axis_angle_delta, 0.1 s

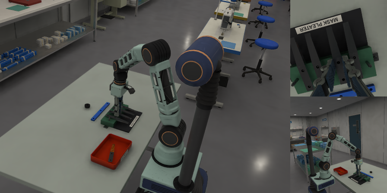R 381 -210 917, -1 -1 -100, 0 100 -1, 18. Base. Camera -122 1035 1828, 24 -83 -51, -93 -34 12

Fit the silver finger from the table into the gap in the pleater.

position: 0.0 0.0 -0.5; gripper: 0.0
base: 0.0 0.0 0.0
